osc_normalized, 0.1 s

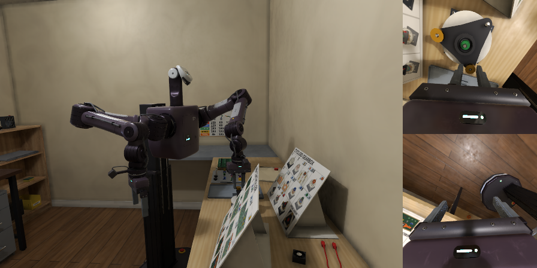R 162 -465 145, 0 0 -100, -84 55 0, 110. L 406 -24 104, 0 0 -100, -83 -56 0, 31. Base. Camera 753 -1120 545, -44 88 -15, 90 44 -3

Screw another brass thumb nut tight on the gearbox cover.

[0.000, 0.000, 0.000, 0.000, 0.000, 0.000, -1.00, 0.000, 0.000, 0.000, 0.001, 0.010, 0.317, 0.44, 0.000, 0.000, 0.000]
